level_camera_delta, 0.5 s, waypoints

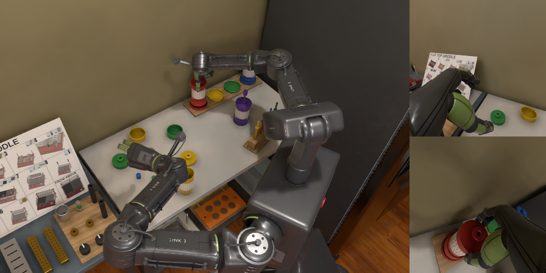R 38 1166 1325, -2 100 1, 21 -1 98, 60, tips 14 8 124, 24 85 125, 6 82 125, -10 43 56, -22 41 51. L -169 1061 860, -22 72 66, 92 37 -9, 81, tips 15 1 124, 23 -95 125, 6 -94 125, -10 -40 66, -21 -39 59. Base. Camera 2148, 4 75 66, 100 -5 0

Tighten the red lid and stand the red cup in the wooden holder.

R504519499503500502485t502535493i497481497m501485497r500500500l501500500 L500500500500500500501t500500500i500500500m500500500r500500499l500500499 B500500500
